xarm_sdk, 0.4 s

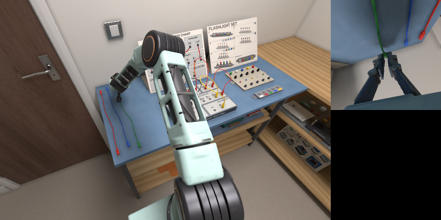R 809 54 50, 79 -1 -62, 4 100 4, 10. Base. Camera -8 103 684, 61 -27 -75, -41 -91 0
arm.set_servo_cartesian([809.1, 53.8, 50.4, 176.7, 51.7, 174.8])
arm.set_gripper_position(65)
base.move(0.0, 0.0, 0.0)

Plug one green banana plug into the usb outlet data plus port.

arm.set_servo_cartesian([766.7, -4.8, 101.3, 163.8, 41.3, 144.4])
arm.set_gripper_position(3)
base.move(0.0, -0.2, 0.0)
